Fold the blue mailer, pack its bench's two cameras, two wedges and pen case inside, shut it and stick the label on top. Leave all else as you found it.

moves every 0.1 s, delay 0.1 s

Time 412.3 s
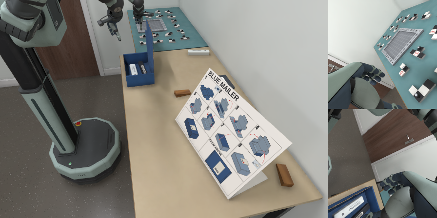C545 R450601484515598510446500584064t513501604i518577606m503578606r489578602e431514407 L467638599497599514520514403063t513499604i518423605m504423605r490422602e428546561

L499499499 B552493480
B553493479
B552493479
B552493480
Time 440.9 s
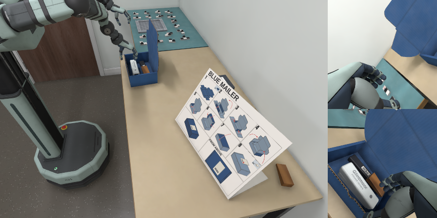C545 R454640497492600497594508533059t513504605i518575606m503575605r489575602e428550436 L441622573521598502403521490045t513489605i517431606m503432606r490431602e369521571

R489485453499502501500e503487459 L491498504500498500500
R490487457498505501500e500489466 L490498503500497500500
R493490462496510502500e497488483 L490498503500497500500
R494491466495515502500e497490493 L491498503500498500500
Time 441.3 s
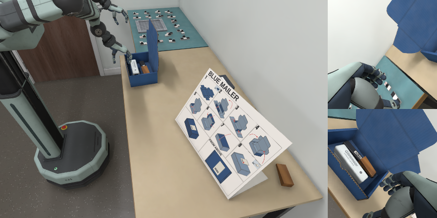C545 R450633477492600496595509529060t513503605i518575606m503575605r489576602e429544418 L437622575520598503403521487045t513489605i517431606m503432606r490431602e366520573

R493491462494516502500 L490498503500498500500
R492489455495514502500e493483484 L490498503500497500500
R491488450495514502500e490478480 L491497502500497500500
R490488448495514502500e488477480 L490497502500498500500
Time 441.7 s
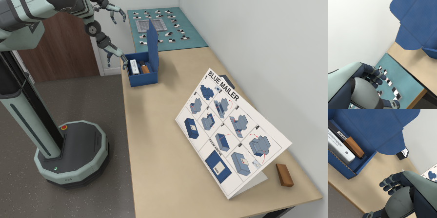C545 R447629461487599492599514507060t513503605i518575606m503575605r489576602e427537413 L433621577520598503404521483045t513489605i517431606m503432606r490431602e363519573

R490489449495513502500e487478479 L490498502500498500500
R491488450495513502500e485478479 L490498503500497500500
R491488450495513502500e484480478 L491498503501497500500
R491488450496513502500e483484475 L491498503501498500500
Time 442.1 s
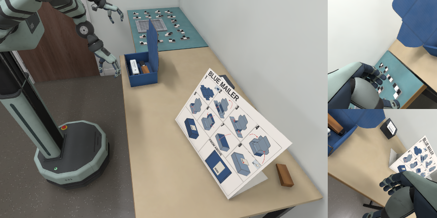C545 R443625438482598488598516486060t513503605i518575606m503575605r489576602e421527403 L429621579520598504404520479045t513489605i517431606m503432606r490431602e360518574

R490489449496513502500e481484477 L490498503500498500500
R490489449495513502500 L490498503500497500500
R490488450495513502500e480488477 L490498503500497500500
R491488450495513502500e479488479 L491498503500498500500
